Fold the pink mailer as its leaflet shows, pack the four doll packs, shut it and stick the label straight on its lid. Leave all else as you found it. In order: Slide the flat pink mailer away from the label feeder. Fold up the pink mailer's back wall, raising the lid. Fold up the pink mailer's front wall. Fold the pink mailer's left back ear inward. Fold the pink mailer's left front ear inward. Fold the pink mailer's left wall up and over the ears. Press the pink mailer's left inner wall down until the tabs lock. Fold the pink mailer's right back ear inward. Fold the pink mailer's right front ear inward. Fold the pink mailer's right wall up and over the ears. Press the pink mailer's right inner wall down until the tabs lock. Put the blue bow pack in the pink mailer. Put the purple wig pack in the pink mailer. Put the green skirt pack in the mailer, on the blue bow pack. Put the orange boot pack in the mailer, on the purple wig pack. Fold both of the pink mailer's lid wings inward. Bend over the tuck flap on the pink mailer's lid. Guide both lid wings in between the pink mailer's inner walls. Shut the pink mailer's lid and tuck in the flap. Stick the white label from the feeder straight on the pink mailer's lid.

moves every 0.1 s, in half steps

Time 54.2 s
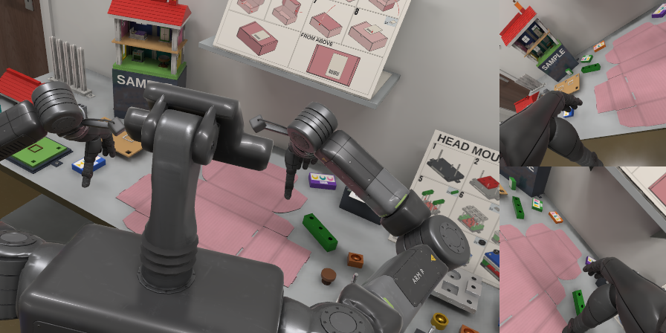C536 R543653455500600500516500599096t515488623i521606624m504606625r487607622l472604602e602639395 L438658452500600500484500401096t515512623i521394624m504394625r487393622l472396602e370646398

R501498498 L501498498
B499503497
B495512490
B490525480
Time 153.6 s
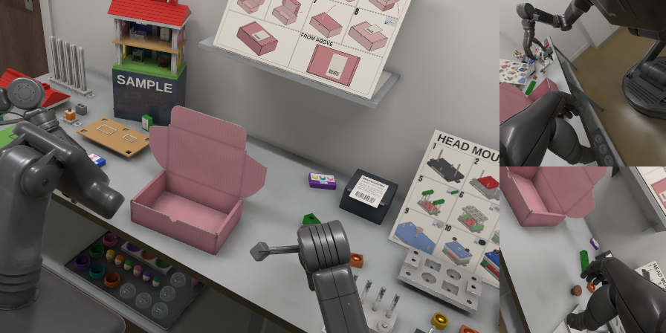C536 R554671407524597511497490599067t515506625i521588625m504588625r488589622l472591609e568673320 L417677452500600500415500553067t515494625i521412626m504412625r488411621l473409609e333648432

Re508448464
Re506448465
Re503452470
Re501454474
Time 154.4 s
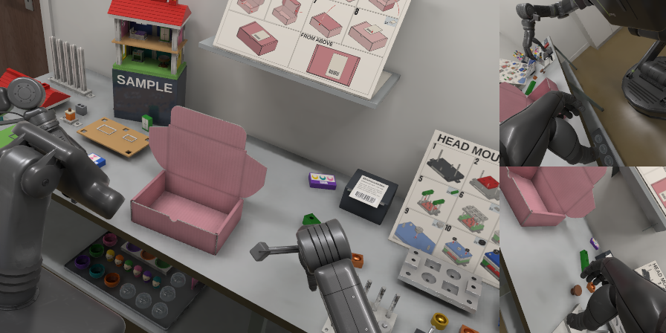C536 R554671406524597511497490599067t515506625i521588625m504588625r488589622l472591609e569656309 L417677452500600500415500553067t515494625i521412626m504412625r488411621l473409609e333648432

Re497468488
Re496468489
Re496470489
Re497470488
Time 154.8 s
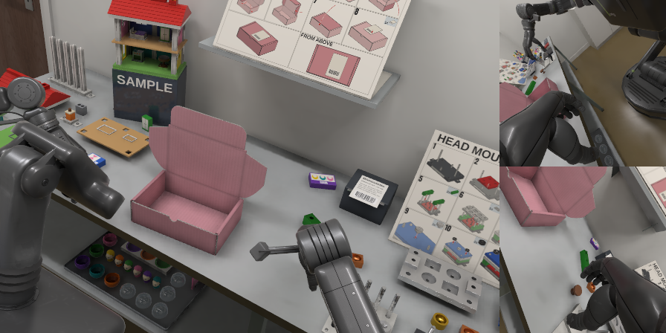C536 R554671406524597511497490599067t515506625i521588625m504588625r488589622l472591609e569650307 L417677452500600500415500553067t515494625i521412626m504412625r488411621l473409609e333647432

Re497470492
Re497476492
hold
hold
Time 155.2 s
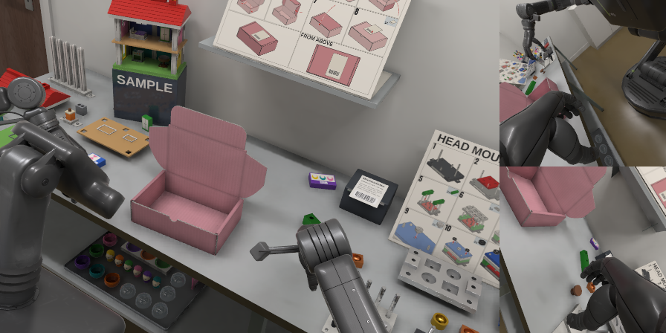C536 R554671407524597511497490599067t515506625i521588625m504588625r488589622l472591609e568645305 L417677452500600500415500553067t515494625i521412626m504412625r488411621l473409609e333647431

hold
hold
hold
hold
B504502500
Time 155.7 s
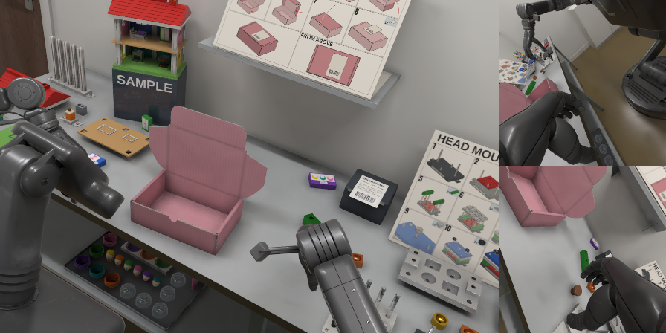C536 R554671407524597511497490599067t515506625i521588625m504588625r488589622l472591609e568645305 L417677452500600500415500553067t515494625i521412626m504412625r488411621l473409609e333647431

B515507500
B529514500
B541520499
B549524499
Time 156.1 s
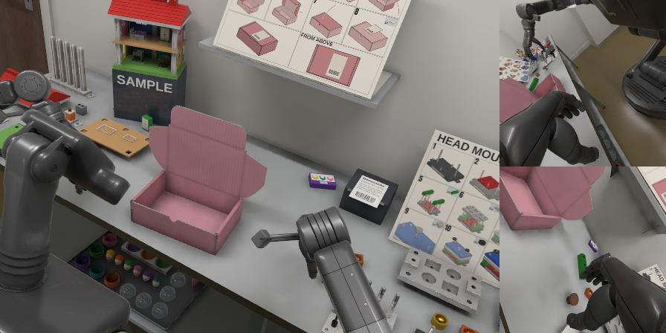C536 R554671417524596511497489599067t515506625i521588625m504588625r488589622l472591609e568645316 L418676463500600501415499553067t515494625i521412626m504412625r488411621l473409609e334647443

B553526499
B551525500
B545522499
B534516500
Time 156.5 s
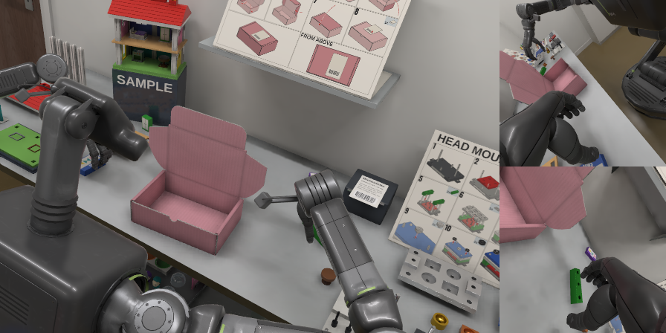C536 R555671442524597510497490599067t515506625i521588625m504588625r488589622l472591609e569645340 L419677488500600500415500553067t515494625i521412626m504412625r488411621l473409609e335647467

B520510500
hold
hold
hold
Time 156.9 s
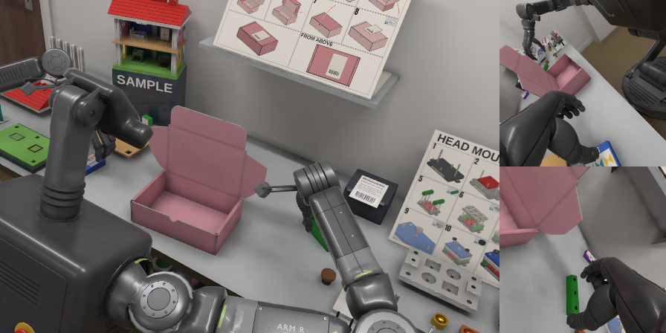C536 R555670446524596511497490599067t515506625i521588625m504588625r488589622l472591609e569645345 L419676492500600501415500553067t515494625i521412626m504412625r488411621l473409609e335647472

hold
hold
hold
hold
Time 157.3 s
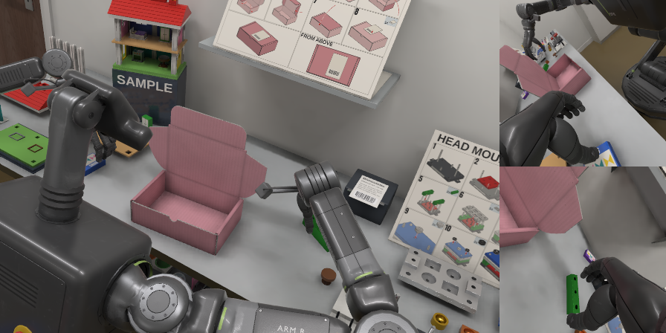C536 R556671447524597511497490599067t515506625i521588625m504588625r488589622l472591609e569645345 L419677493500600500415500553067t515494625i521412626m504412625r488411621l473409609e335647472

hold
hold
hold
R511502532 L490506526
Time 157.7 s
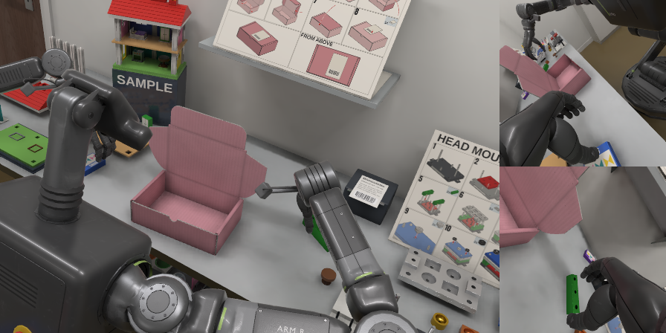C536 R556671447524597511497490599067t515506625i521588625m504588625r488589622l472591609e569645345 L419677493500600500415500553067t515494625i521412626m504412625r488411621l473409609e335647472

R524506567 L478516551
R538512607 L472528569
R546516626e502484607 L475532561
R553518636e495486617 L484520539500500500500
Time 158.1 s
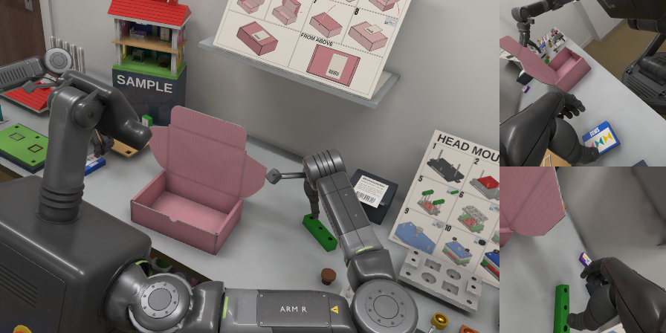C536 R562673464523597510497490599067t515506625i521588625m504588625r488589622l472591609e570643360 L415681504500600500415500553067t515494625i521412626m504412625r488411621l473409609e337649474

R552518638e486490622 L491506514
R548520638
R541518641
R531518639
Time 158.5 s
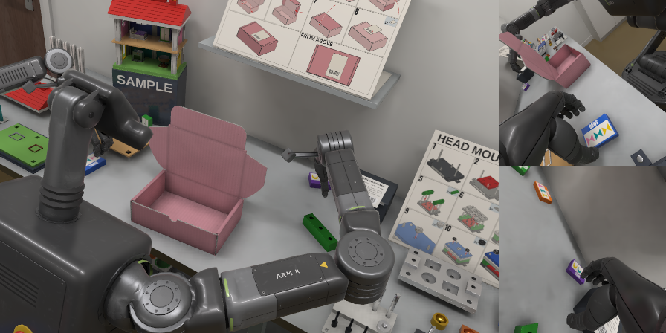C536 R570677488523597510497490600067t515506625i521588625m504588625r488589622l472591609e566642385 L414683506500600500415500553067t515494625i521412626m504412625r488411621l473409609e337649474

R522518635
R516520607
R510520576
R507512537
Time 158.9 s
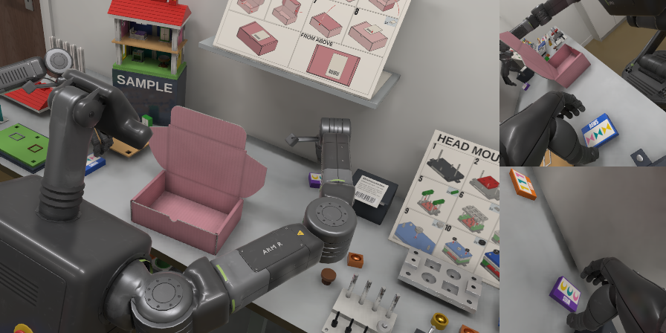C536 R575682513523597510497490600067t515506625i521588625m504588625r488589622l472591609e555646407 L413683506500600500415500553067t515494625i521412626m504412625r488411621l473409609e337649474

hold
R501496498501500498500
L502498496
hold
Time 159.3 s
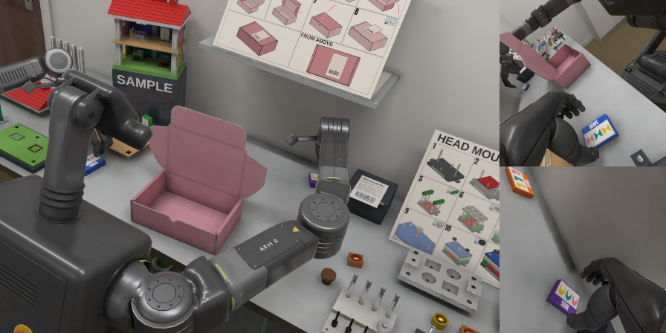C536 R575683515524597510497490599067t515506625i521588625m504588625r488589622l472591609e554646410 L414682505500600500415500553067t515494625i521412626m504412625r488411621l473409609e336649474

R501498498
hold
L504496497
hold
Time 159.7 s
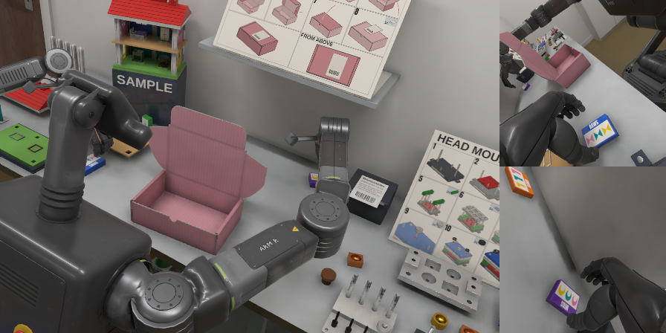C536 R575683515524596510497490599067t515506625i521588625m504588625r488589622l472591609e554646410 L414683505500600500415500553067t515494625i521412626m504412625r488411621l473409609e337649474

hold
hold
L501530498500498500500t500499500i500502500m500503500r500503500l500503501
L501558498500496500500i500501500m500501500r500504500l500504501
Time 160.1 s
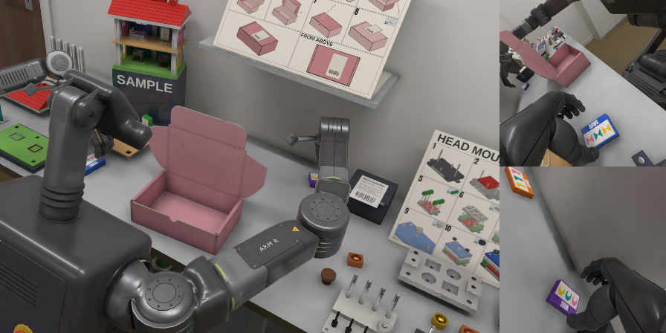C536 R575682515524596510497490599067t515506625i521588625m504588625r488589622l472591609e554646410 L414686506500600500415500552066t515494625i521413626m504413625r488412621l473410609e337649474

L499568497t500494500i500503500m500502500
L501548498500498500500t500497500m500502500
L501530498
L501518498i500501500m500502500r500502500l500501500
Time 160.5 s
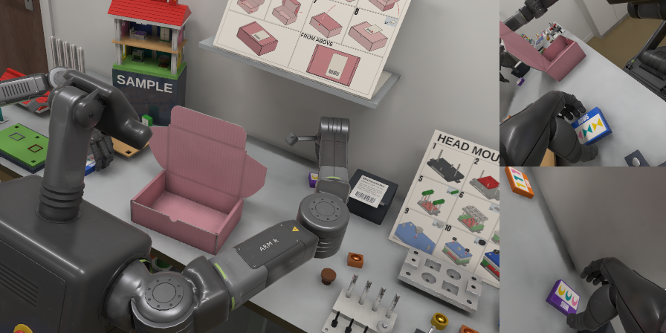C536 R575683515524596510497490599067t515506625i521588625m504588625r488589622l472591609e554646410 L414695506500600500414500551061t515491625i521415626m504415625r488415621l473413610e336652473

L499508497t500497500i500505500m500505500r500505500l500503500
Lm500505500l500503500
Lt500496500m500505500r500505500l500503499
Lt500496500i500505500m500505500r500505500l500503499
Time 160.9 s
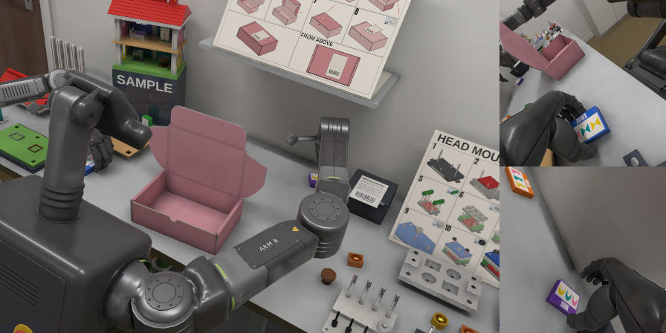C536 R575683515524596510497490599067t515506625i521588625m504588625r488589622l472591609e554646410 L414696506500600500414500551053t515488625i521419626m504420625r488420621l473417610e335652473

Li500505500m500505500r500505500l499503500
Lt500496500i500505500m500505500r500505500l499505500
Lt500501500i500506500m499500500r500505500l500506500
Li500501500m500501500r500505500
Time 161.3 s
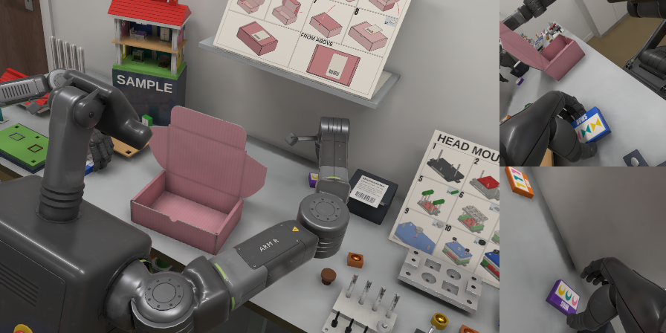C536 R575683515524596510497490599067t515506625i521588625m504588625r488589622l472591609e554646410 L414696506500600500414500551048t515488625i521425626m504424626r488426622l473423609e335652473

Lt500495499i500502499m500501499r499500500l500505500
Lt500488498i500503499m500503499r499500500
Lt500486498i500506499m500503499r500502500
L502494496t500489499r501503499
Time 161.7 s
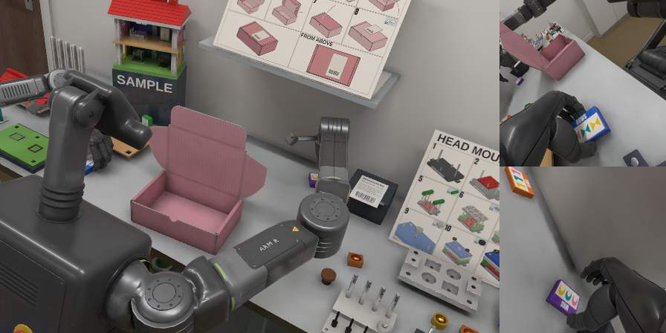C536 R575683515524596510497490599067t515506625i521588625m504588625r488589622l472591609e554646410 L414696506500600500414500551046t516485624i521425625m504425625r487425622l472427609e335652473

L508470488t500489499i499508499m500505499l500502500
L518444475500498500500r500503499
L541430451500496500500e508476506
Re496494503 L564432426500494500500m500503500r500502500
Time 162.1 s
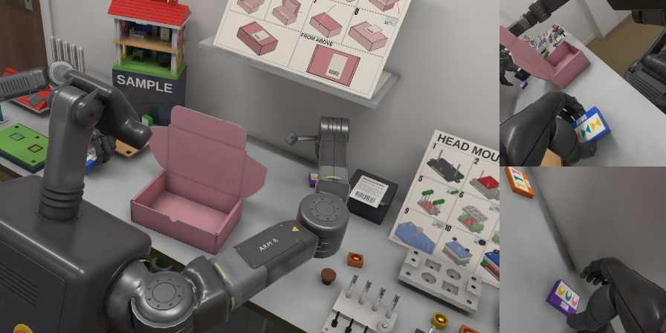C536 R575683515524596510497490599067t515506625i521588625m504588625r488589622l472591609e554646410 L419687500500600500413500549045t516486624i521426625m504426625r487426621l472429609e336650473

L586442408500494500500
L599450399500492500500
L610454399500492500500
L616456405500490500500e576454545
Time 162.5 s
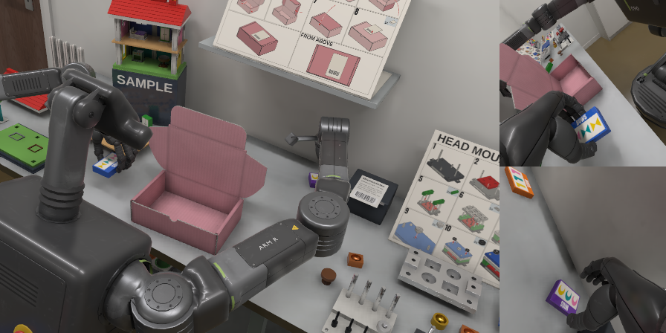C536 R575682515524596510497490599067t515506625i521588625m504588625r488589622l472591609e554645410 L436678484499600500411499546045t516486624i521426625m504426625r487426621l472429609e343645478

L625460413501490498500e595446547
L630468422501490498500e611446546
L632486436499490497500e624456541
L630504449498492499500e626460533
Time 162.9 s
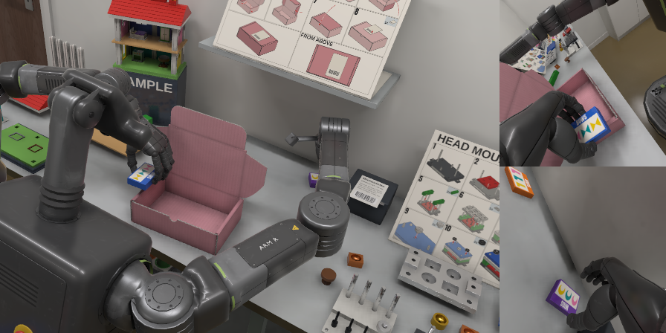C536 R575683515524596510497490599067t515506625i521588625m504588625r488589622l472591609e554645410 L460673469499600500408499540045t516486624i521426625m504426625r487426622l472429609e363635487

L608518467498494499500
L579522482501494498500
L540516495
L513508500
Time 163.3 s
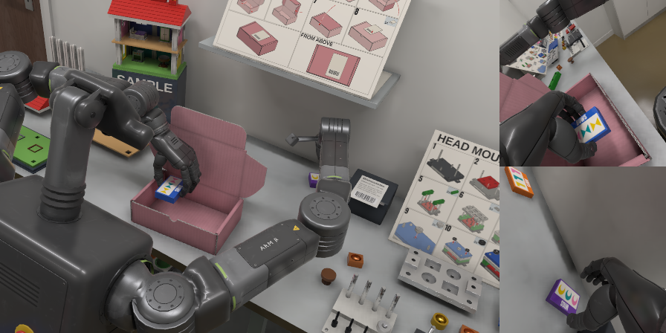C536 R575683515524597510497490599067t515506625i521588625m504588625r488589622l472591609e554645410 L477676464499600500407499537045t516486624i521426625m504426625r487426622l472429609e379631490

Lt499488499i500506499
hold
L498498499
hold
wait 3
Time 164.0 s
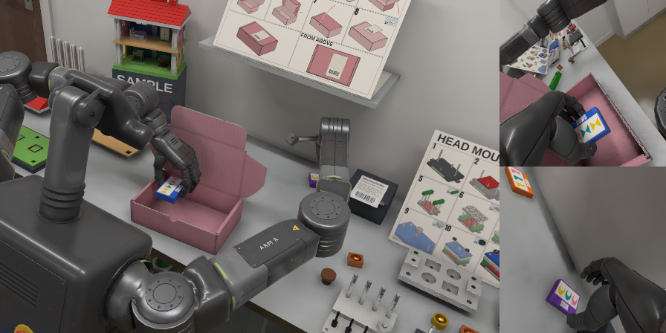C536 R575683515524597510497490599067t515506625i521588625m504588625r488589622l472591609e554645409 L477677464500600500407500536045t515486625i521426625m504426625r487426622l472429609e379631490

L496524500
R499502497t500501500i500498500m500497500r500497500l500497501 L496552500
R505528503i500499500m500499500r500496500l500496500 L496572500
R514556507t500505500i500497500m500498500 L498568499e506528507
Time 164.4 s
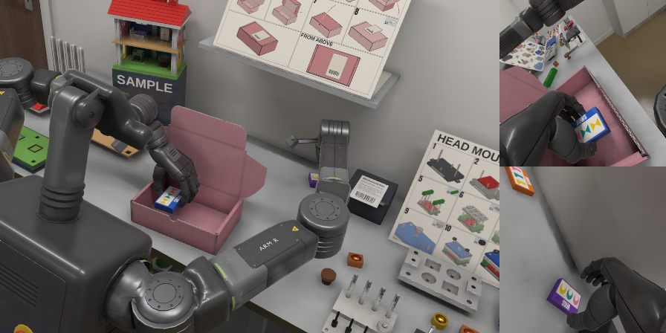C536 R576684515524596510497490599065t515506625i521587625m504587625r488587622l472588610e554646410 L477685465500600500407500536045t515486625i521426625m504426625r487426622l472429609e379636491

R514562507t500503500m500498500 L498556499e502520505
R512546503 L499540497
R506526501i500499500 L499524497
R503516499t500502500i500498500r500495500l500496500 L499514497t499491499i500505499
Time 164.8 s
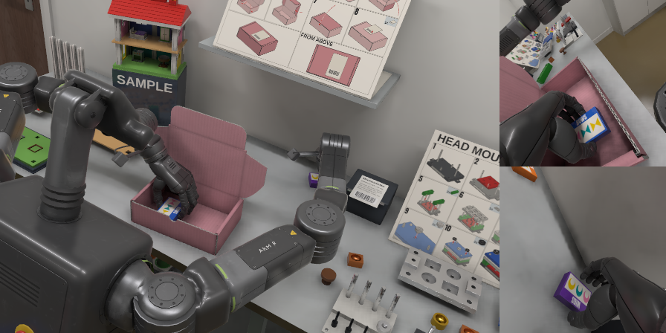C536 R578695517524597510497490599060t515509625i521585625m504585625r488585622l472587609e553651411 L477695465500600500407500537045t515486625i521426625m504426625r487426622l472429609e379639492

Rt500507500i500496500m500498500l500495500 L499506497t500497500i500502500m500501500r500501500
Rt500503500i500496500m500495500l500494500 L498502499t500501500i500499500m500499500r500499500l500499500
Rt500504500i500495500m500495500r500495500l500493500 Lt500501500i500498500m500498500r500498500l500498500
Rt500504500i500495500m500495500r500495500l500493500 L498498499t500501500i500498500m500498500r500497500l500497500
